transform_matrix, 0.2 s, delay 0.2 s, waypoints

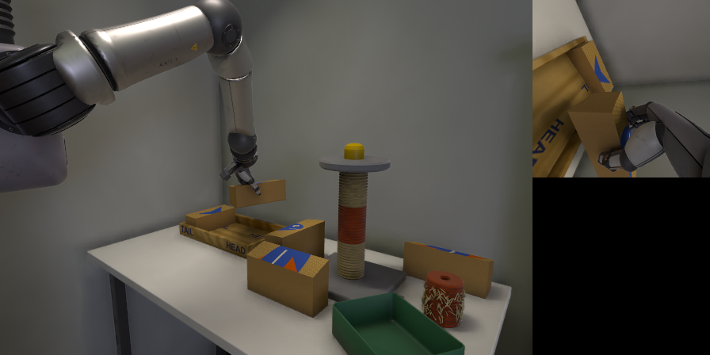R 603 -22 890, 49 -12 -86, 33 94 6, 49, tips 12 9 105, 18 71 105, 4 71 105, -10 72 102. Base. Camera -69 -677 1090, 73 66 -17, 66 -75 -1
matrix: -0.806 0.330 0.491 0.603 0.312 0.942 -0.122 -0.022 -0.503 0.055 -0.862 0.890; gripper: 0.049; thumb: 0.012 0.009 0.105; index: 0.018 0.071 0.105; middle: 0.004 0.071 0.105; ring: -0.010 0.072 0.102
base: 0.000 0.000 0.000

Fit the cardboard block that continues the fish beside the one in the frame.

matrix: -0.850 0.027 0.526 0.565 0.050 0.998 0.029 0.053 -0.524 0.050 -0.850 0.840; gripper: 0.035; thumb: 0.012 0.031 0.101; index: 0.017 0.059 0.104; middle: 0.004 0.063 0.104; ring: -0.010 0.068 0.102
